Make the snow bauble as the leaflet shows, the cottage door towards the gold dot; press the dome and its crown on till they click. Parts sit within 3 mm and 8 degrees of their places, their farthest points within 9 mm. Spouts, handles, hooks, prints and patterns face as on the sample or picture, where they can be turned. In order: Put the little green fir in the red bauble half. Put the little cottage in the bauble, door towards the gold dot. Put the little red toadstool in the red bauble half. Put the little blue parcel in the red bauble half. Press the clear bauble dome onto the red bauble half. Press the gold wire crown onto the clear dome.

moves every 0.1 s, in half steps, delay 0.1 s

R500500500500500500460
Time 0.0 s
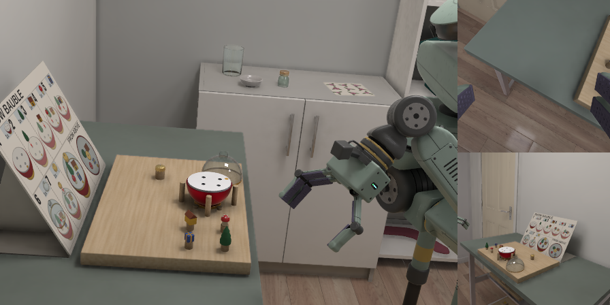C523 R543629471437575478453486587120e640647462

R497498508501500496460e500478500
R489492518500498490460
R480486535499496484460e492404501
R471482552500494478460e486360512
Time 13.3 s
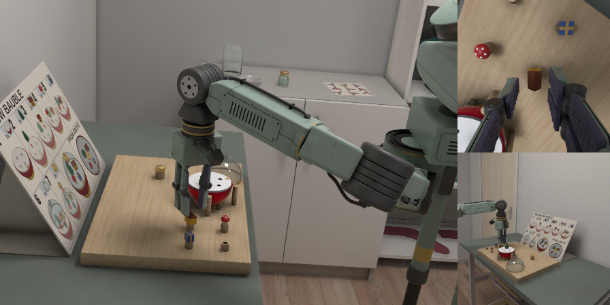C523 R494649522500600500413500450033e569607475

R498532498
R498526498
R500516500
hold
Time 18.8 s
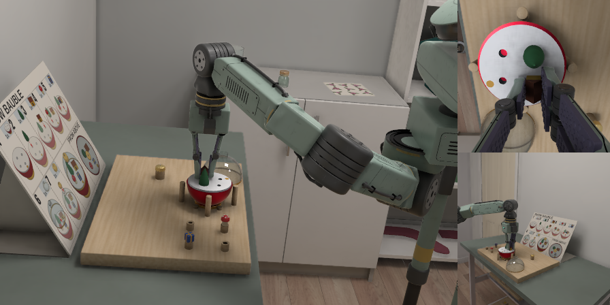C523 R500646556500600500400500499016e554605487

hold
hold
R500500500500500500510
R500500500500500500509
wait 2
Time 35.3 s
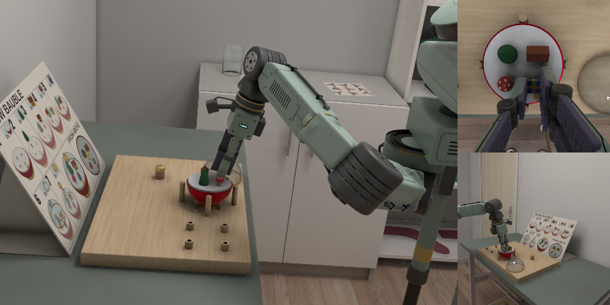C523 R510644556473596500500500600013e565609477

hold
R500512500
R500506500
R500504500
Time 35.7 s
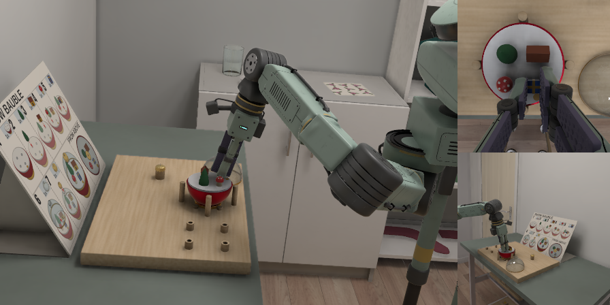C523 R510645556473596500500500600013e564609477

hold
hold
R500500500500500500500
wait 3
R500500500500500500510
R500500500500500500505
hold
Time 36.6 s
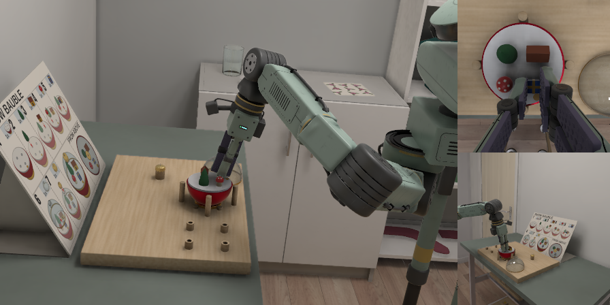C523 R510645555473596500500500600014e564609477

hold
R500494500
R500480500
R501464508500502500500
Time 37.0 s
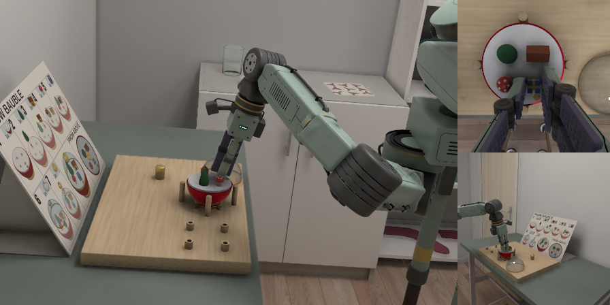C523 R510644555473596500500500600018e564609477

R504454527500506502500
R507452552499510504524e480464533
R509462581501512506500e467460549
R509478601501514508500e439484561
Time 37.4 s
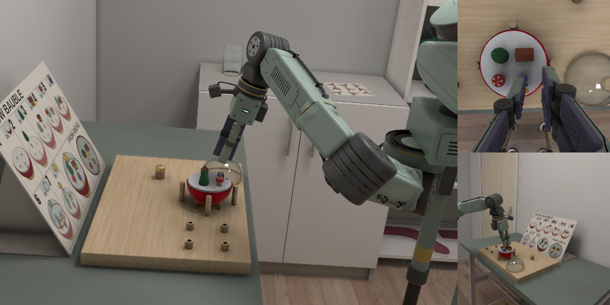C523 R510636561472596501504500600020e562604481

R510498607501514508500e430500565
R508514595501512506500e446498558
R506526560501510506500
R504530533
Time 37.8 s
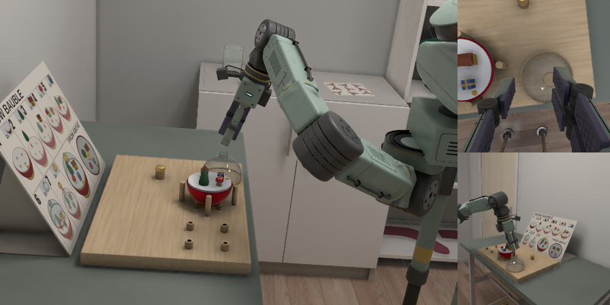C523 R512634582467594504514500599042e550601494

R502524511
R500514502
hold
hold
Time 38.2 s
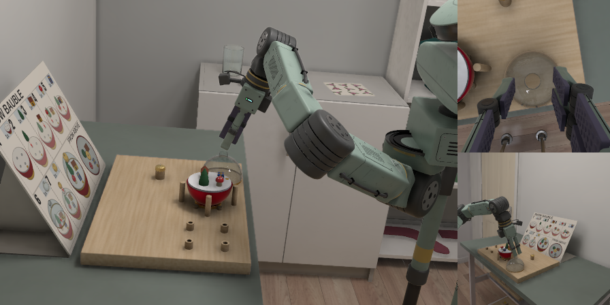C523 R513639586466594506516500599042e548603496

hold
R498514498500502500500
R494528499
R494532499
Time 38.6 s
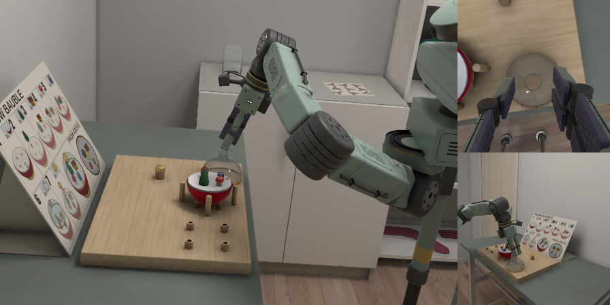C523 R513640586466594506517500599042e547603495

R498526500
R500514500
R500506500
hold
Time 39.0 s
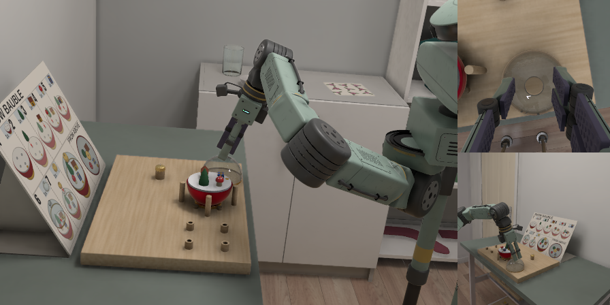C523 R512645586466594506517500599042e546606495

R500500500500500500470
hold
hold
hold
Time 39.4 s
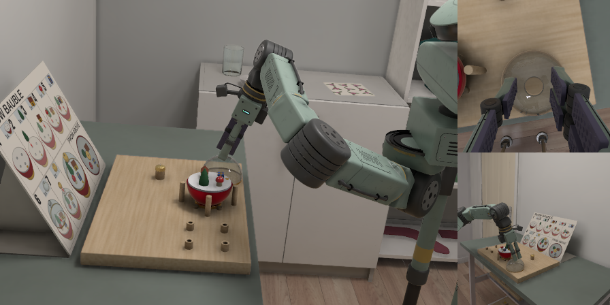C523 R512645586466594506517500599034e546606495

hold
hold
hold
hold
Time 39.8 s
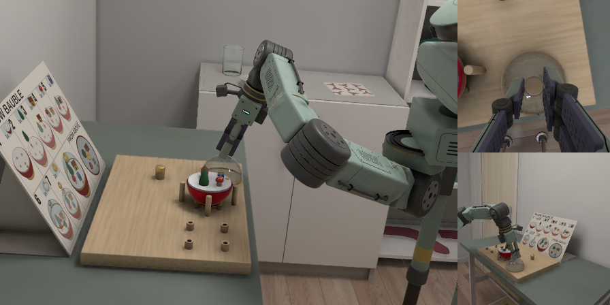C523 R512645586466594506517500599021e546606495

hold
hold
hold
hold
R500482500e506486501
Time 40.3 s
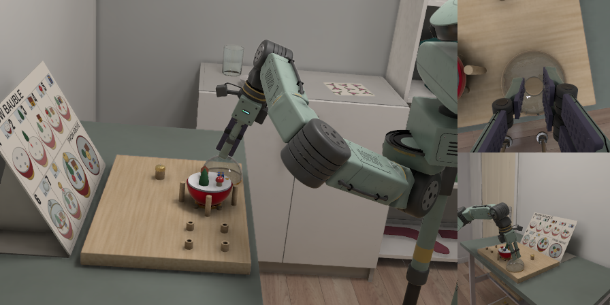C523 R512645586466594506517500599020e546606495

R498462498e510480502
R498438487e514476500
R494422475e519478497
R491414458500498500500e524480488
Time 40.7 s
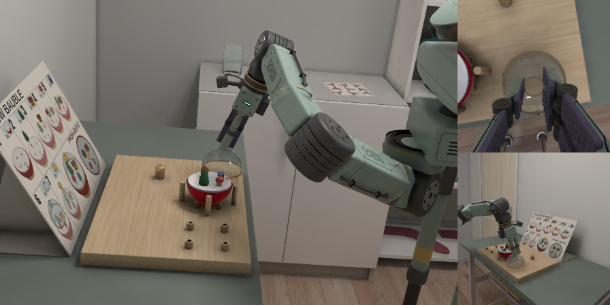C523 R512638585466594506517500598020e548603495

R488416441e528488478
R482430424e532498467
R479448411e533510461
R478472403e536522453
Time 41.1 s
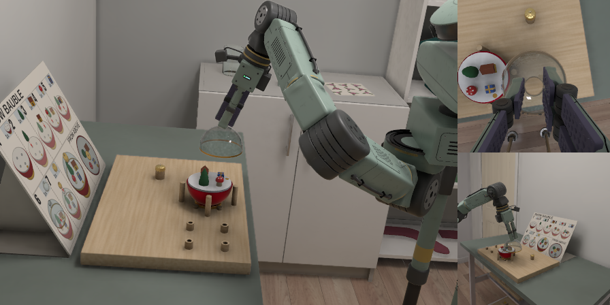C523 R509621573466594506517499599020e554600490

R478498405e535534451
R482532426e526542456
R489554456498498500500e516542464
R495558481e508534477
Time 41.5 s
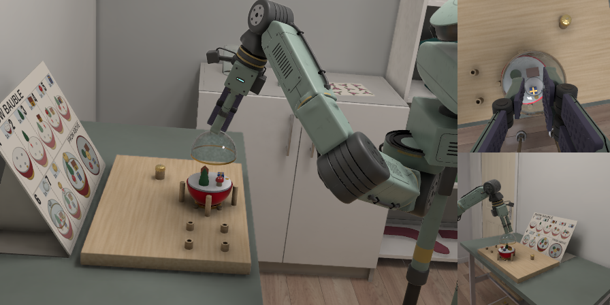C523 R505620554466594507517499599020e561607480

R499544496
R500528500
R500514500
R500506500
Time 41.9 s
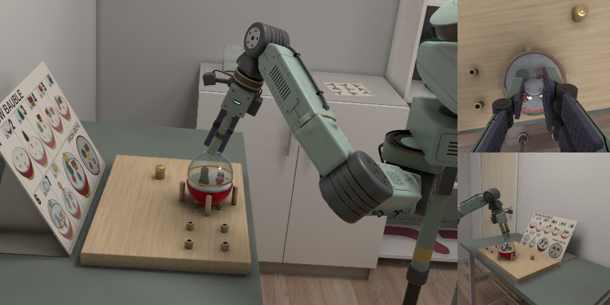C523 R504629552466594505516500599020e561613477

hold
hold
hold
R502506500
R502510500
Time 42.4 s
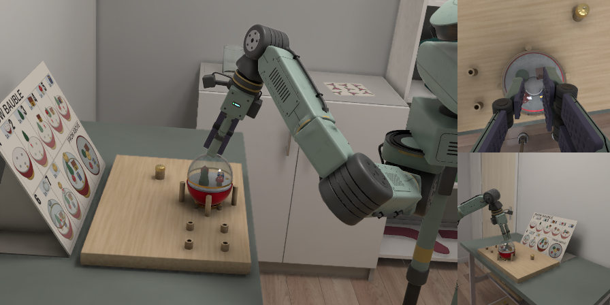C523 R504630552466594505516500599020e561614477

R500512500
R500510500
R500512500
R500512500
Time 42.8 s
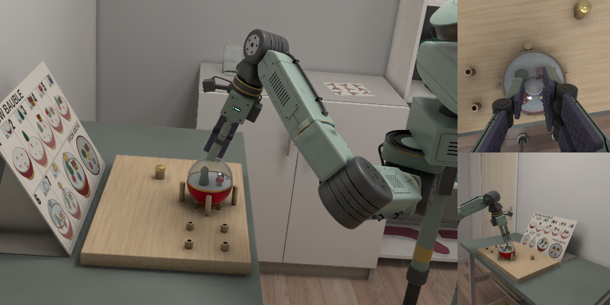C523 R504633552466594505516500599020e561615476

R500516500500498500500
R500522500
R500524500
R500530500
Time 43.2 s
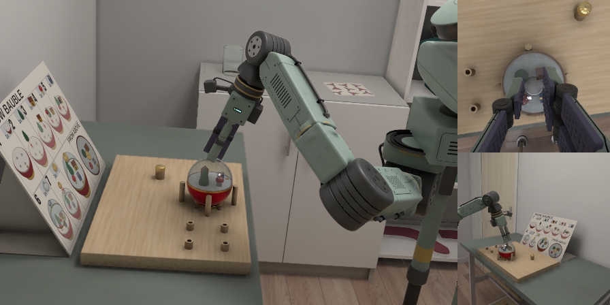C523 R504633552464593506515500599020e562616476

R500534500
R500536500e503510494
R500522500e502500498
R500506500
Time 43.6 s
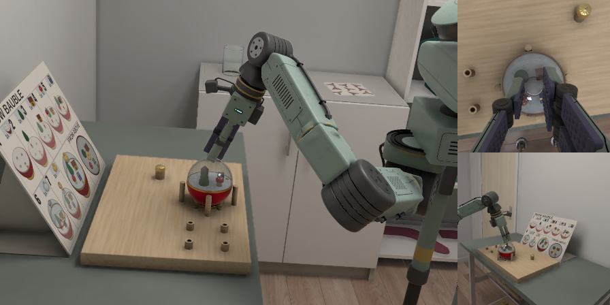C523 R504633552463593506515500599020e562616475

R500504500
R500502500
hold
hold
R500502500500502498520
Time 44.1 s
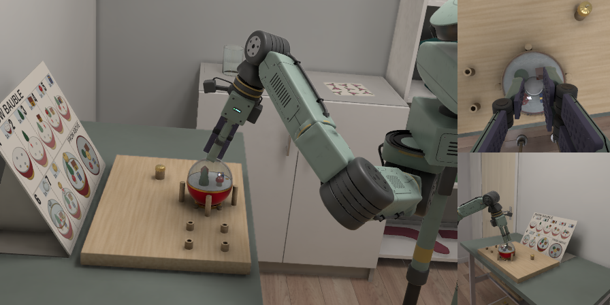C523 R504633552465594506515500599020e562615476

hold
R500502500498500500500
hold
R500500500500500500500
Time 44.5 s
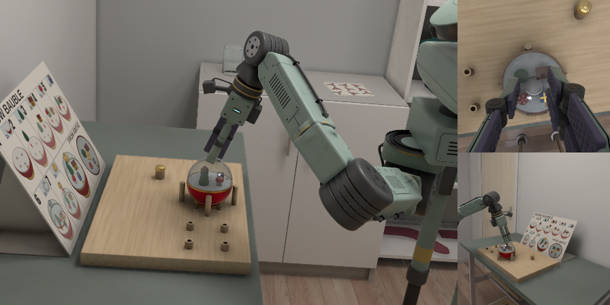C523 R504633552466594506515500599035e562615476

hold
R500492500
R500476502
R487468514
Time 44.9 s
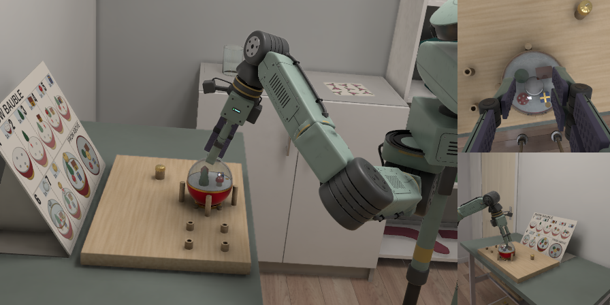C523 R504633552466594506515500599040e562615476

R463472536e469468537
R442492555500498500500e455470551
R432514566e444484557
R427534569e442498557
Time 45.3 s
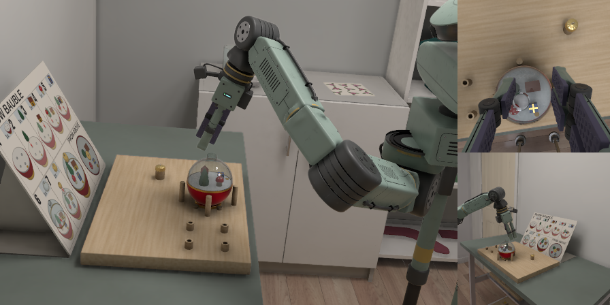C523 R498628559466594505515500599040e556610483

R429546569e444506555
R434554564500498500500e449512552
R439558559
R452558547
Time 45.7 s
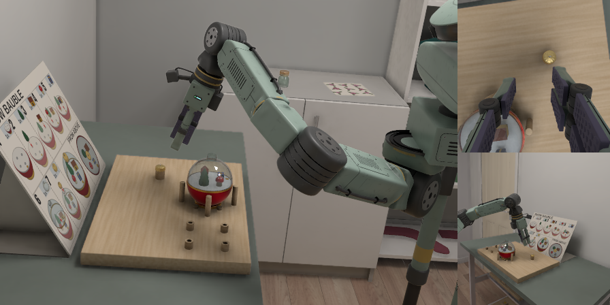C523 R483636573467594505514500599040e544610495

R471552528
R486538512
R495524503
R500512502
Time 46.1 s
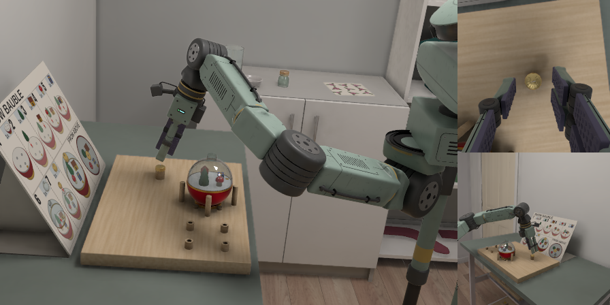C523 R476647580467594504513500599040e538615501

hold
R500500500
hold
hold
R498514498
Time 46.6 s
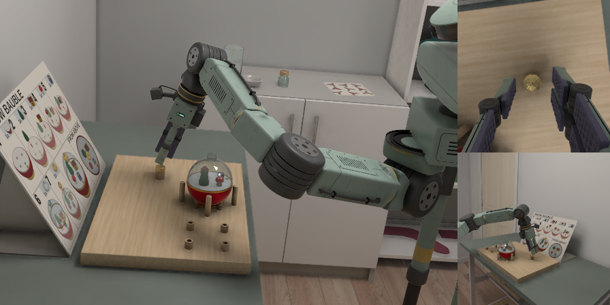C523 R476648580466594505514500599040e538616501

R496528497e501510492
R496534497e501510492
R500526500
R500516500
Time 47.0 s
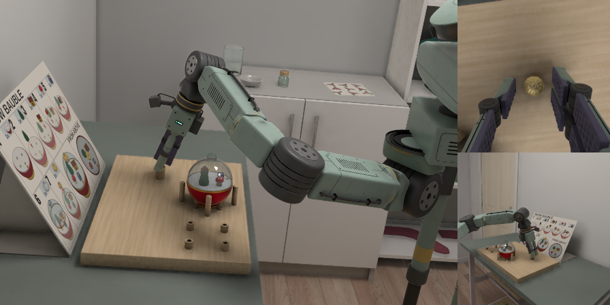C523 R475653579466594505514500599040e538617499

hold
hold
R500500500500500500472
hold
hold
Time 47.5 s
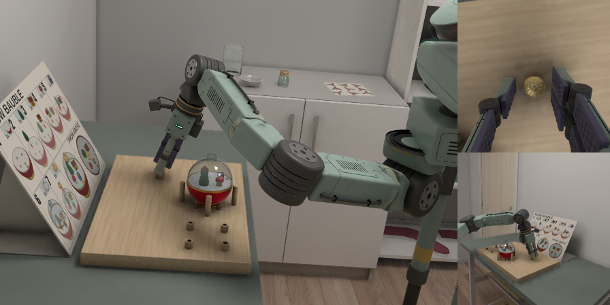C523 R475655579466594505514500599040e538618499

hold
hold
hold
hold
